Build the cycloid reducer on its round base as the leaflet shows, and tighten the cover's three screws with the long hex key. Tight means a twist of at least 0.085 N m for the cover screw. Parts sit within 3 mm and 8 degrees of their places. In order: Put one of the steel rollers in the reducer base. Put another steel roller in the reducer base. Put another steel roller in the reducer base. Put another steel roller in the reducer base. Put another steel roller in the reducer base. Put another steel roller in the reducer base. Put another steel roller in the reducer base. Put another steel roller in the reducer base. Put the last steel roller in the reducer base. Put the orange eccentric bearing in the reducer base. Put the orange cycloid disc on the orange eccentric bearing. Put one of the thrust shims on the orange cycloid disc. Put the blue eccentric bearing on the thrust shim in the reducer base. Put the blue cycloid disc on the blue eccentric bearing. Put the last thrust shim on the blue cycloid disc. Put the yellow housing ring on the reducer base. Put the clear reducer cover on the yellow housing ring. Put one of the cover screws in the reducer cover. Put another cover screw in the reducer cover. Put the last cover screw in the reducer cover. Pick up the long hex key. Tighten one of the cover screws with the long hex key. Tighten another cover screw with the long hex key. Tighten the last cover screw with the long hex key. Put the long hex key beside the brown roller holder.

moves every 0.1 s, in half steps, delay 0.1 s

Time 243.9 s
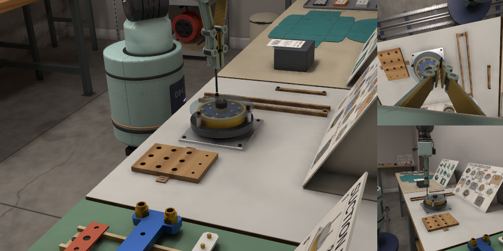C525 R513602566500600499564500577004e481440650

R501500499500416500500
R500500500500416500500
R500500500500416500500
R500500500500416500500
R500500500500414500500
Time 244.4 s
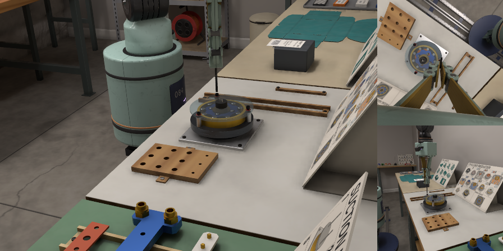C525 R513602566500600500492500600004e481440649

R500500500500414500500
R500500500501416501500
R500500500501416501500
R500500500500414500500
R499500499500414500500
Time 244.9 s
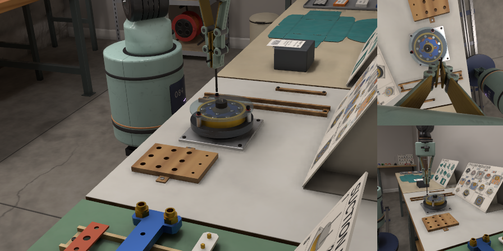C525 R513602566499600500425500566004e481440649

R500500500500416500500
R500500500500416500500
R500500500500416500500
R500498500500414500500
R500500500501414501500
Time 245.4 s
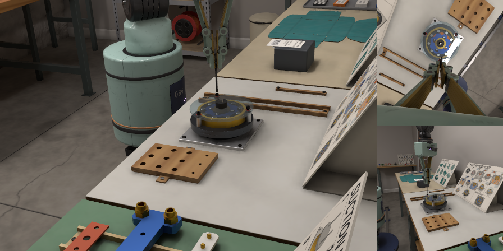C525 R513602566500600500400500495004e481440649

R500500500501416501500
R500500500500416500500
R500500500500414500500
R499500499500414500500
R499500499500414500500
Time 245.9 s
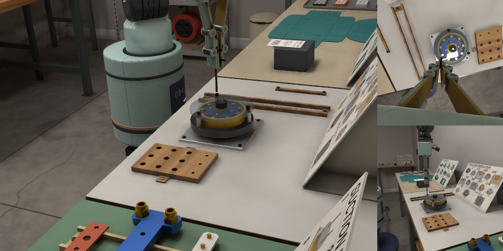C525 R513602566500600500432500427004e481440649

R500500500500416500500
R500500500500416500500
R500500500500420500500
R500502500500448500500
R500504500
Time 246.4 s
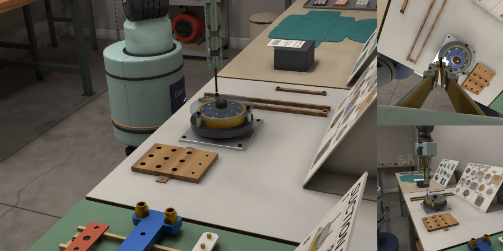C525 R513602566500600500501500400004e481440649

R500508500500498500500
R500508500
R500508500
R500508500
hold
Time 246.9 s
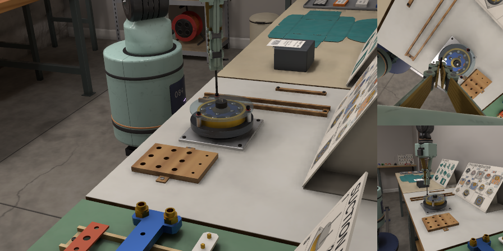C525 R513604566500600500510500400004e481441648

hold
R500502500500532500500
R500502500500568500500
R500502500500584500500
R500502500499584501500
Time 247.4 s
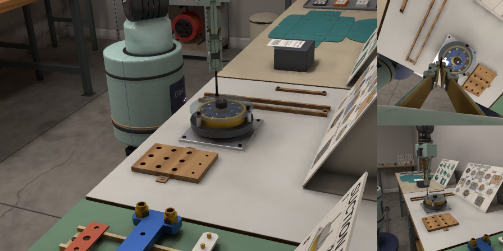C525 R513604566500600500487500401004e482441648

R500502500499586501500
R500502500500586500500
R499502501499586499500
R499502501499584499500
R500502500500584500500
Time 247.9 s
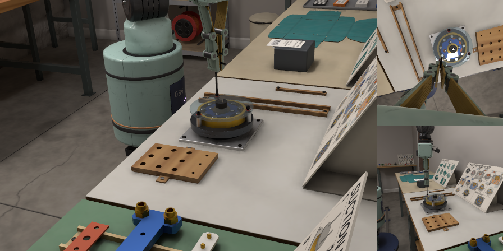C525 R513605566500600500421500438004e482441648

R500502500501584501500
R500502500501586501500
R500502500500584500500
R500502500499584499500
R500502500500584500500
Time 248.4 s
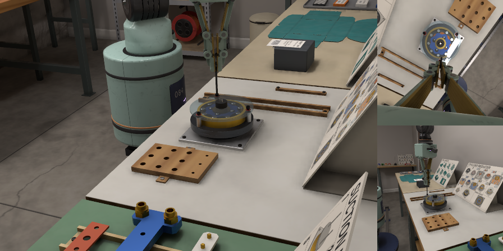C525 R513605566500600499400500510004e482441648

R500502500500586500500
R500502500500586500500
R500502500500584500500
R500502500500584500500
R500502500500584500500
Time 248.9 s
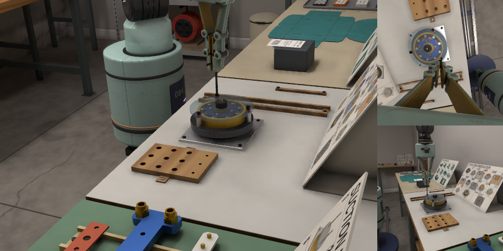C525 R513605566500600500435500576004e482441648

R500502500501584499500
R500502500500586500500
R500502500500586500500
R500502500500584500500
R500502500500584500500
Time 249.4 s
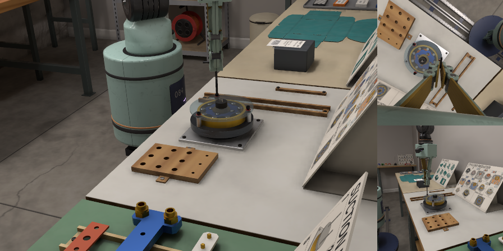C525 R513605566499600500506500600004e482441648

R500502500500562500500
R500502500500528500500
hold
hold
R500502500500528500500
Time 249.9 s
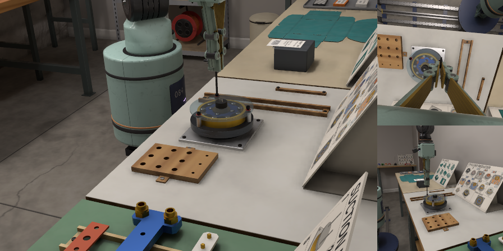C525 R513605566500600500547500588004e482441648

R500502500500550500500
R500502500500540500500
hold
R500502500497504500500
hold
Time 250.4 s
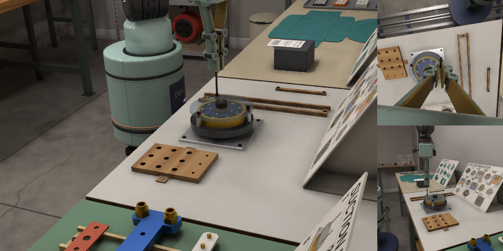C525 R513605566500600500566500575004e482441648

hold
R500502500500486500500
R500500500500474500500
R500496500500478500500
R500490500
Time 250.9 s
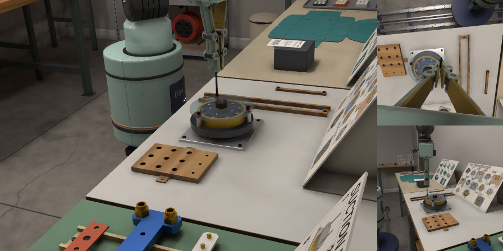C525 R513605566500600500559500580004e482441648

R500484500
R500482500500494500500
R501484499500468500500
R503486497500440500500
R504488493500422500500
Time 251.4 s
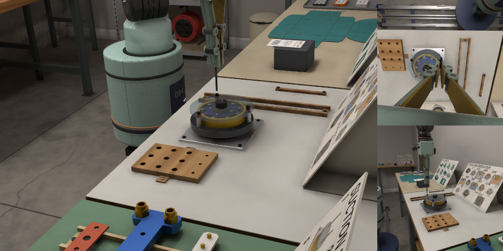C525 R513601566500600500549500587004e481440650

R505492491501418501500
R507494493501418501500
R508498491500418500500
R507496490500416500500
R508498488500416500500
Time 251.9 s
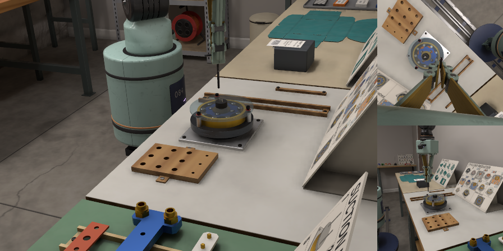C525 R514599564499600500478500598004e481440650

R508498488500418500500
R508500488500418500500
R510500490500416500500
R511500488500416500500
R510500487500416500500
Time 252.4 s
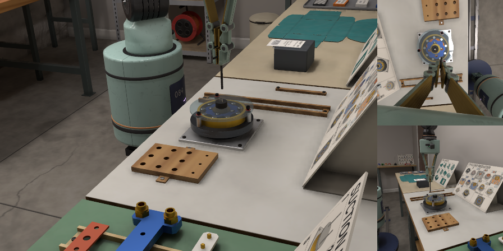C525 R517599561499600500417500556004e483441648

R510502487500416500500
R510502487500416500500
R510500487499416499500
R511500486499416499500
R511502486500416500500
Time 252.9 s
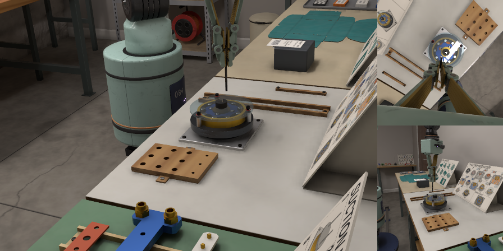C525 R519599558499600500401499483004e484443645

R511504486500418500500
R511504486500416500500
R511502486500416500500
R512502487500416500500
R511502486500418500500
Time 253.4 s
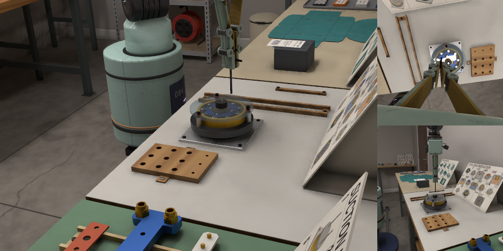C525 R522600554500600500440500420004e486444642

R511502486499416499500
R512502484499416499500
R512502484499416499500
R512504484500416500500
R512504484500418500500
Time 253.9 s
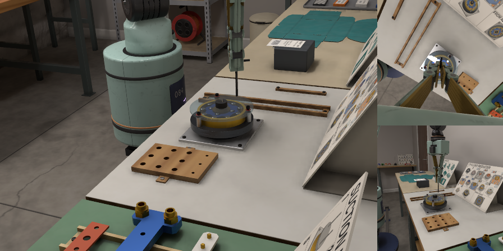C525 R525600550500600500512500401004e488446638

R514502483500418500500
R514502483497416500500
R514502483499416499500
R514502483500418500500
R515502481500422500500
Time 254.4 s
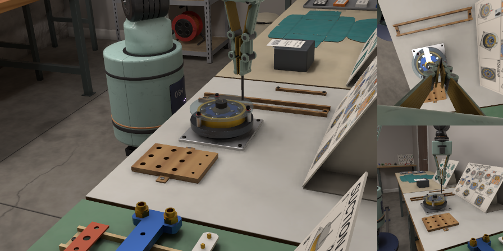C525 R528601546500600500577500436004e490448635

R514502483500432500500
R508500488499458499500
hold
R500500500
hold
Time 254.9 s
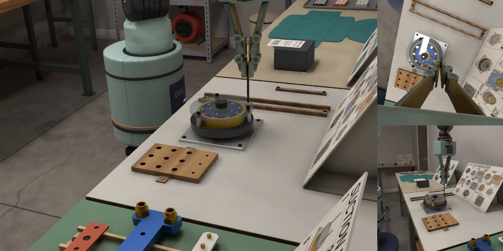C525 R531601542500600500598500478004e492450632

hold
hold
R500500500501498501500
hold
hold
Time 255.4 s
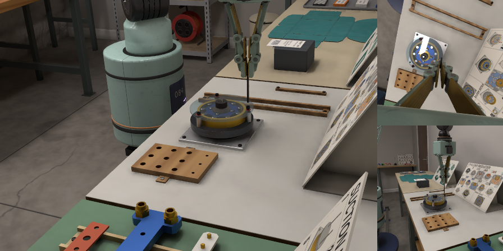C525 R531601543500600500598500478004e492450632

hold
R500504494500512500500
R498508490500520500500
R500510492500516500500
R500508497
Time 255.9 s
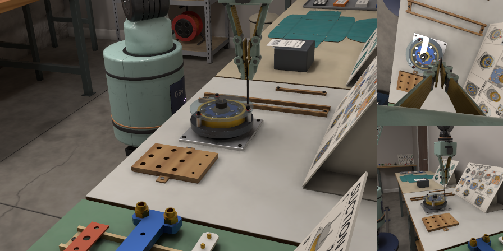C525 R531602541500600500595500470004e492451631

R500506500
R500506500
R500506500
R500506500
hold
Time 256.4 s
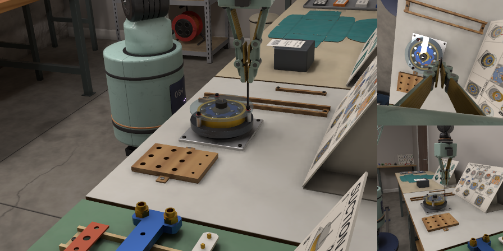C525 R531604541500600500595500469004e492451630

hold
R500502500500536500500
R500502500500570500500
R500502500500584500500
R500502500500584500500
R500502500500586500500
